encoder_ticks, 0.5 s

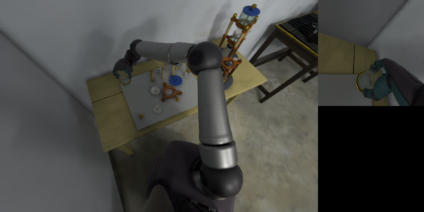R joints -30 62 38 62 -2 40 -60, 410 562 112, 0 1 -100, -26 97 1, 51, tips 15 14 124, 24 80 125, 6 80 125, -10 41 57, -21 41 52. Torso joints 604. Camera 1 179 749, 42 16 -89, 36 -93 0
1701,2758,2481,2759,2025,2506,1371,51,15,14,124,24,80,125,6,80,125,-10,41,57,-21,41,52,604

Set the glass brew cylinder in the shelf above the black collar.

1840,2620,2518,2839,2063,2583,1361,36,16,31,121,23,71,124,6,71,123,-10,42,57,-22,42,51,604
